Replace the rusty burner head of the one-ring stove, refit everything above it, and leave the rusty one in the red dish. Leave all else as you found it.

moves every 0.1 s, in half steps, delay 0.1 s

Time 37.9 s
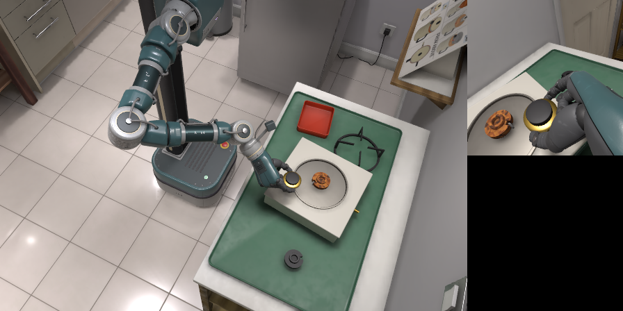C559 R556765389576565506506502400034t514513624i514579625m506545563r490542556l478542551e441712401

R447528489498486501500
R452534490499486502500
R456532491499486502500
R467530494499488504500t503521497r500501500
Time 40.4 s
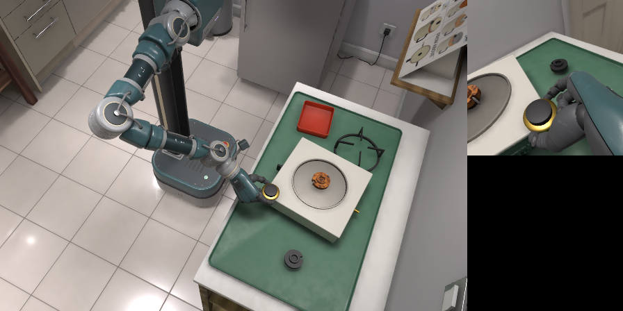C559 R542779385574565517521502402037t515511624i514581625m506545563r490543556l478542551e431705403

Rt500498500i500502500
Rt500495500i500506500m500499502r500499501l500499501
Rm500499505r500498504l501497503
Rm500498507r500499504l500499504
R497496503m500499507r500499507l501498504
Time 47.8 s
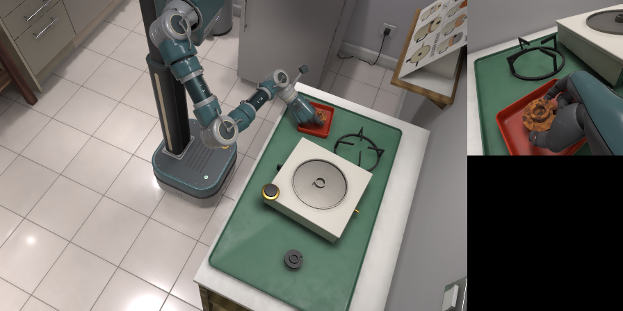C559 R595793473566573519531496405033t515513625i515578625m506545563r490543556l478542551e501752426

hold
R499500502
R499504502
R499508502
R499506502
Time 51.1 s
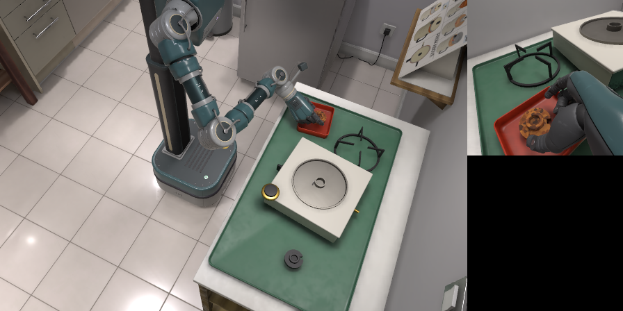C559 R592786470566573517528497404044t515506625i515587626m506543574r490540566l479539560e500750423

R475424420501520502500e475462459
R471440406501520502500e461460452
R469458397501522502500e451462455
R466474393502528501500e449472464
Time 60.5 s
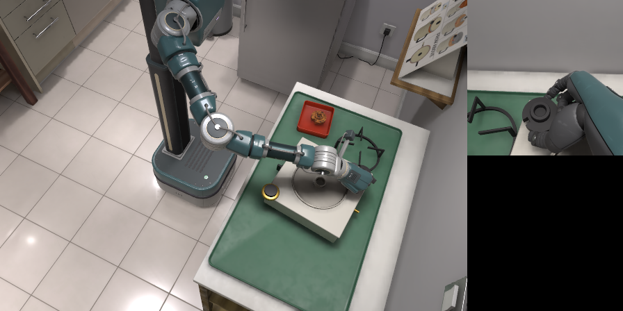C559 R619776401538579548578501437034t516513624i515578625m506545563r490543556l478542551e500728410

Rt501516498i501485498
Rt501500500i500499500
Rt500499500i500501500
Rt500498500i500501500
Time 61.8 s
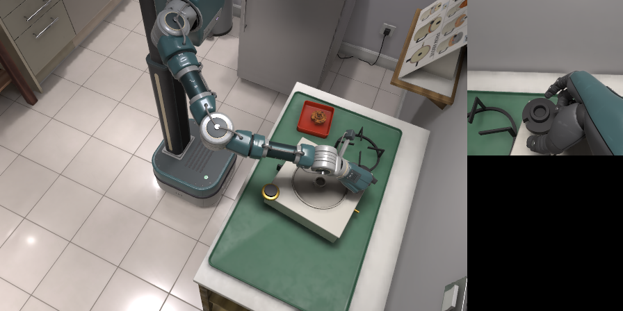C559 R618774401538579548578501437045t515505624i515588626m506544573r490540564l478540557e500728410

R489470499499522498500r500500502
R489480505499532498500l501500501
R490486509501536498500e485492489
R491492513501540496500e488500495
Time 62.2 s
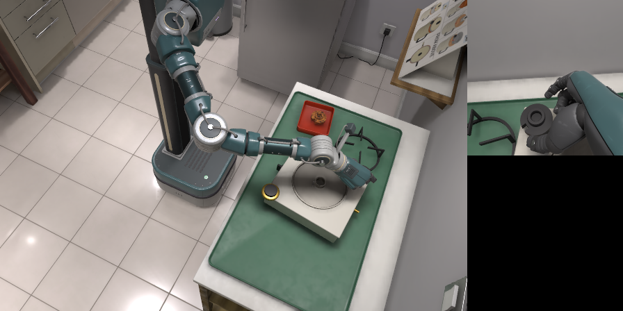C559 R617769400546579541567500425045t515506624i515588626m506544574r490540566l479540558e495725407

R493494514501540496500l500499501
R493498514501540496500
R493498512501540496500
R493496512500540494500
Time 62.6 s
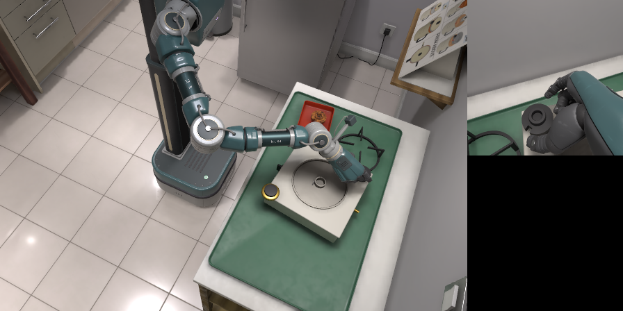C559 R616768401557577527544499410045t515506624i515588626m506544574r490540566l479539559e493726407

R493498512501540496500
R493498512501540496500
R495498514501540496500e527514518
R495500514501540496500e530512519
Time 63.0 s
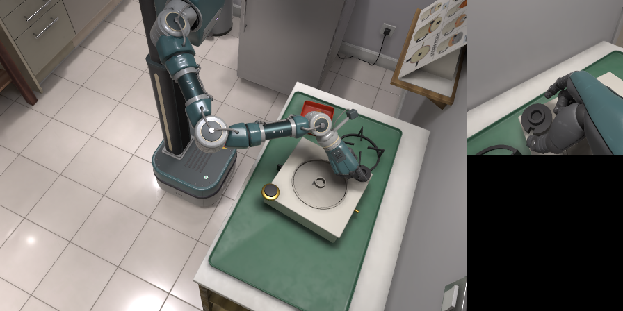C559 R615768403565575511518499402045t515506624i515588626m506544574r490540566l478539559e496731409

R495500514501540496500
R493500512501540496500
R493500514501540496500
R493500514499540498500
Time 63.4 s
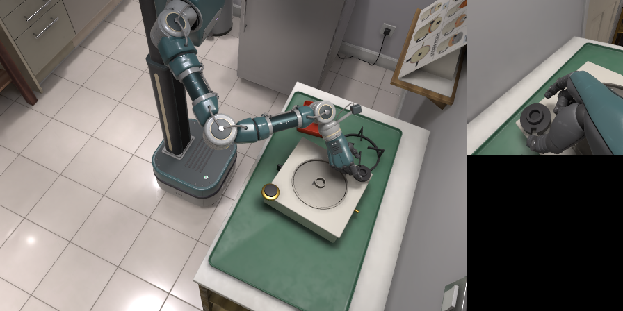C559 R614768404568573492490499401045t515506624i515588626m506544574r490540566l478539559e502734414

R496498516499540498500
R496498516501540496500e546504535
R496498516501540496500
R493500514501538496500
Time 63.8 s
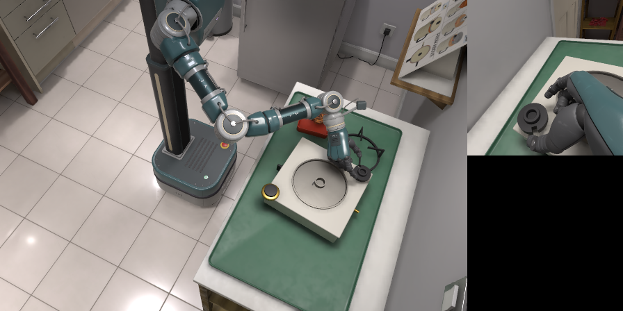C559 R613768406565572474463500407045t515506624i515588626m506544574r490540566l478539559e510736420

R495500514499534498500
R495500512499526498500
R498498509499518498500
hold
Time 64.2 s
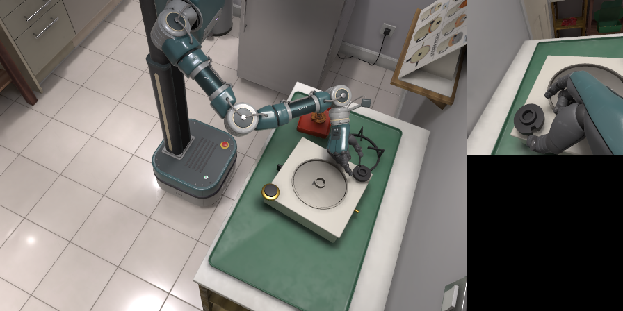C559 R612768407559571461444501417045t515506624i515588626m506544574r490540566l478539559e518737427

R499498502500504500500
hold
hold
R509508496
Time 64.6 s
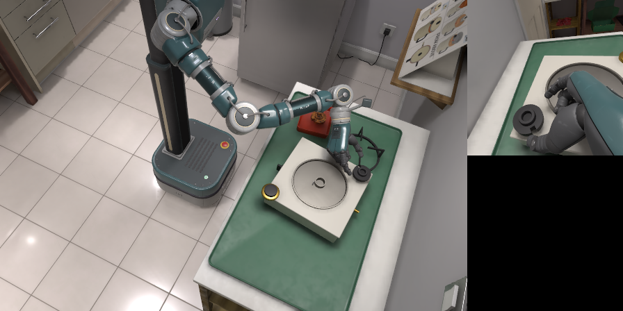C559 R612768407558571459441501419045t515506624i515588626m506544574r490540566l478539559e519737429

R518520489
R521526486502500501500
R519524487
R518520489500500500500
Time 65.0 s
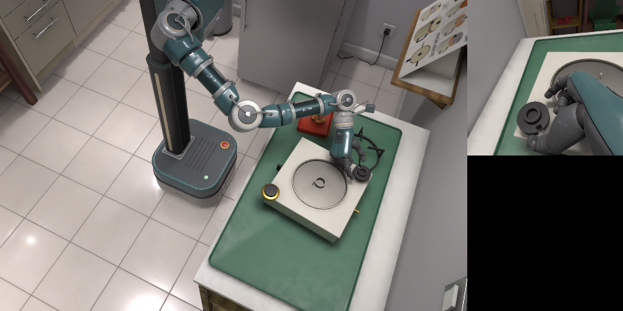C559 R615772405557571460441502419045t515506624i515588626m506544574r490540566l478539559e521737431

R514518490t500502500i500498500
R509510496t500508500i500493500
R504504499t500511500i500489500
Rt500511500i500489500
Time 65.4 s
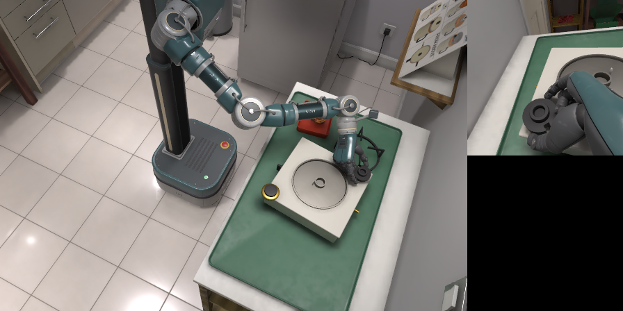C559 R618775403557571460441501419038t515510624i515583626m506544574r490540566l478539559e524737434

Rt500499500i500500499
Rt500509499i501491499m500500499r500500499l501500499
Rt501521497i502480497m500500497r500500497l501500497
Rt502528494i503472494
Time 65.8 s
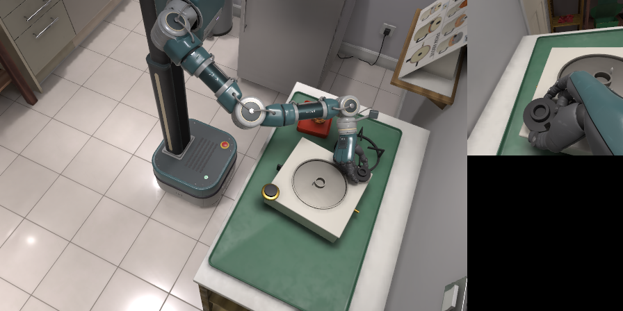C559 R618775403558571460441501419034t515513624i515580625m506544573r490540566l479539559e524737434

R496492501500498500500m500500497r500500497l501500497
R494478502500496500500t502530493i503470493m500500497r500500497l501500497
R487470497499490498500m500500497e480490470
R482470496499478498500m500500497r500500497l500500498e461492452
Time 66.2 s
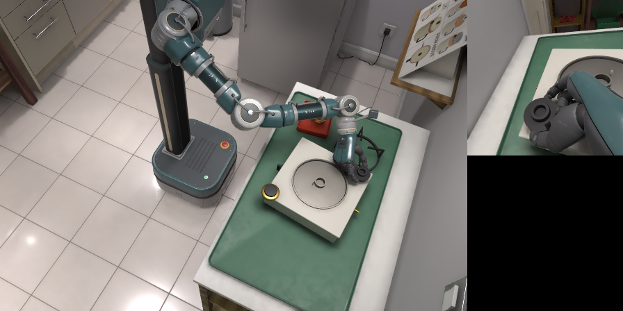C559 R618774402558571461443502418033t514514624i515580625m506544569r490540562l479539555e523737433

R476476494500466500500m500500497r500500497l500500498
R471478493500460500500
R467478492498458501500m500500497r500501498l500501498
R464482491498458501500
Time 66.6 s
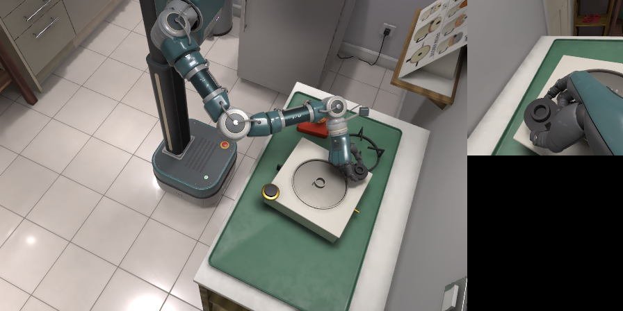C559 R613769401566571475463502407032t514514624i515580625m506544566r490540559l479539553e512737422

R464482491499458498500
R462484489499458498500t504529494m500501498r499501499l500501499e418482449
R463488491500458500500e422476454
R466490490500458500500e428474461
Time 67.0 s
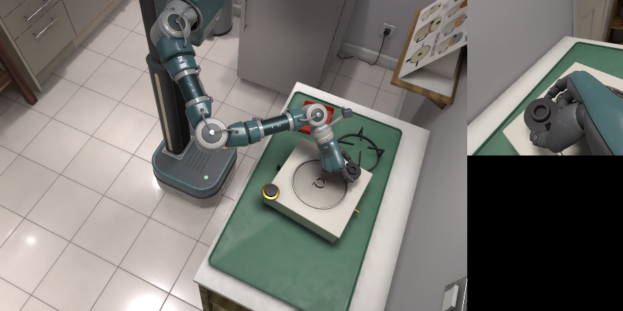C559 R606767400570571495492501400033t514514624i514579625m507545563r490541557l479541551e495735411

R473492491500458500500r500501499l500501500e432476468
R473494491500458500500e437476473
R471494491500458500500e440472476
R469496492500458500500e443470480
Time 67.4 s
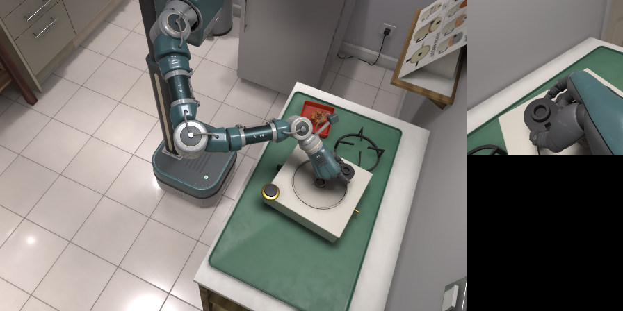C559 R601766398569571516521502402033t514514624i514579625m506545563r490542556l478542551e481730404

R469496492500458500500e448468483
R469498492500458500500e457466484
R469496492499458498500e465464486
R468496490499458498500e474462488
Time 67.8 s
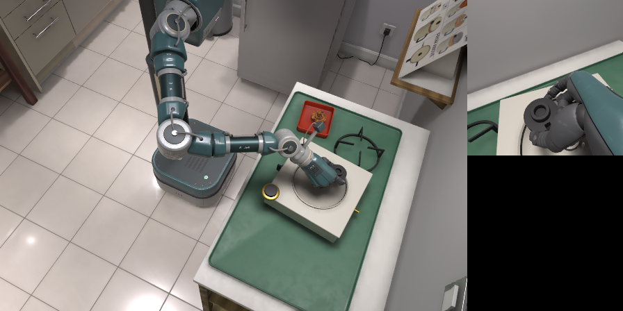C559 R594766397561571535548502412033t514514624i514579625m506545563r490542556l478542551e471724400

R468496490500460500500
R471496491498462501500
R474496494498462501500
R478496495500464500500
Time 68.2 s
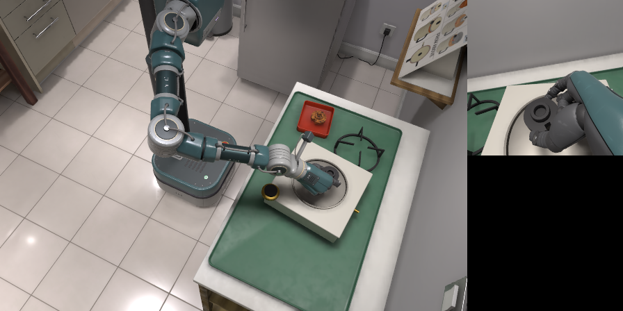C559 R588766394550571550570501428033t514514624i514579625m506545563r490542556l478542551e466717398

R483498498501468498500
R486506502499478498500
R486512504500488500500
R491508504500496500500
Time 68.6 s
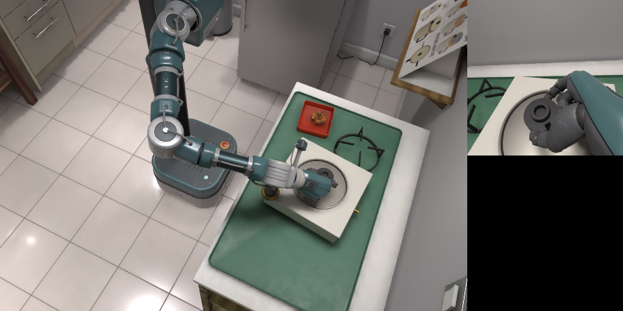C559 R585767393540571558582501442033t514514624i514579625m506545563r490542556l478542551e466719399

hold
hold
R501502502502500499500
R501512502504498499500
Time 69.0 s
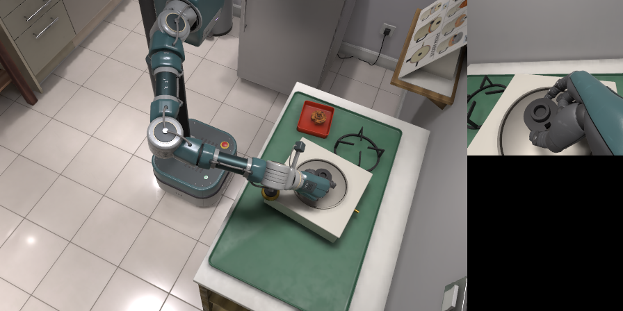C559 R584769394540570559582501443033t514514624i514579625m506545563r490542556l478542551e465720399

R501518502504498499500
R499518504
R499516504
R499516502
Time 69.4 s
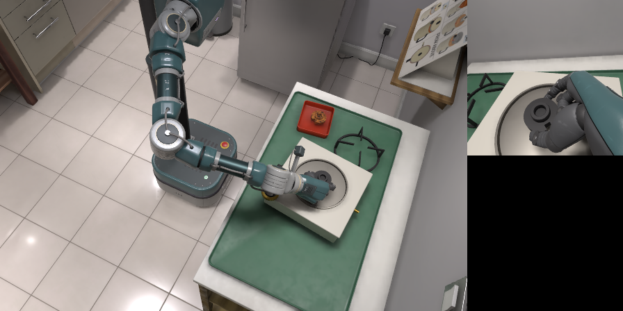C559 R584772394539569561583502444033t514514624i514579625m506545563r490542556l478542551e466723400

R499510502
hold
hold
hold
Rt503523496i503477496r500501499
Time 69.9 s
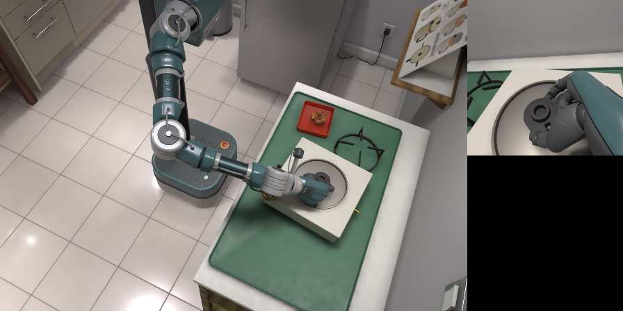C559 R584775394540569561583502444033t515514624i515580625m506545563r490543556l478542551e467724400

R499496502t501508499i501492499r500501500
Rt500499500i500501500r500499500
Rt500499500i500501500r500499500
Rt500498500i500502500
Rt500498500i500502500
Rt500494500i500505500m500499502r500500502l500499501
Rt500494500i500506500m500499506r500498503l500500503
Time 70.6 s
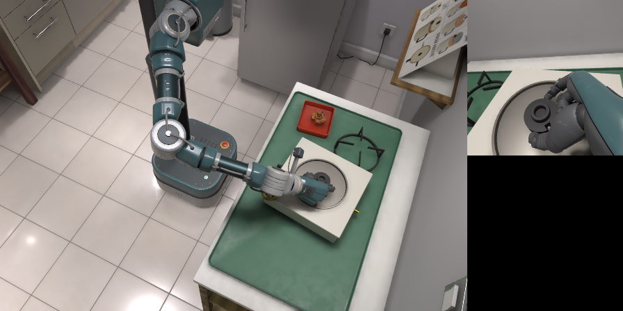C559 R584774394540569561583502444038t514510624i514583625m506545563r490542556l478542551e467724400

R499498504t501496500i501504500m500498507r500499506l500499503
R499496504m500499507r500499504l501497504
R496484499m500500506l501498505
R488470493t500501500r500500502l500500503
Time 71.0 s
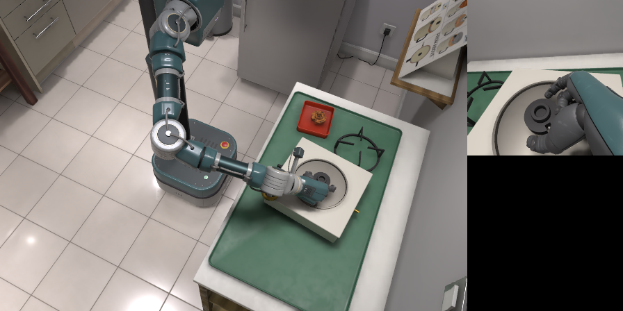C559 R584774394540569561583502444045t515505624i515588625m507543571r490540562l478539555e467724400

R474458488500508500500r500500502l500501503
R460458490500516500500r500500502l500500502
R438460491500526500500m500500501r500500502
R419466492500532500500r500500502
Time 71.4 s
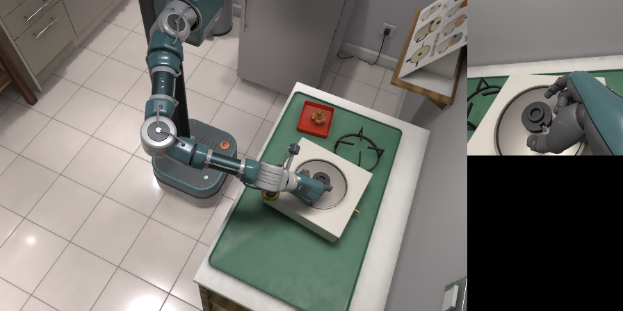C559 R579767391544569558579502438044t515506624i515588625m506543574r490540564l478539559e461719399

R411474490499536498500
R414484494501536498500
R422492495501534498500
R427500496502532499500
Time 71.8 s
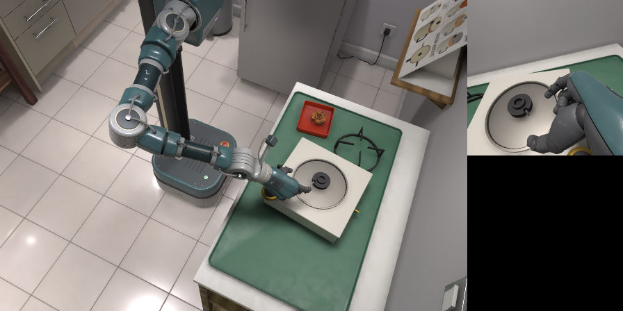C559 R562762388557568545561501421044t515506624i515588625m506543574r490540566l478539559e442709400

R429508496502532499500
R431514495501532498500
R433522495499532498500
R433528495499532498500
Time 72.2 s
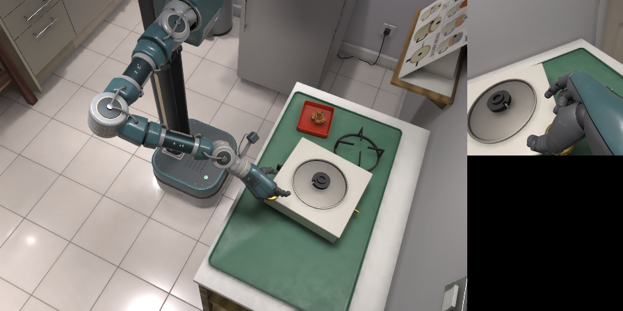C559 R548764386566568532542501409044t515506624i515588625m506543574r490540566l478539559e430702404

R434532494501532498500
R445528496501526498500
R460522498499520498500
R479512499
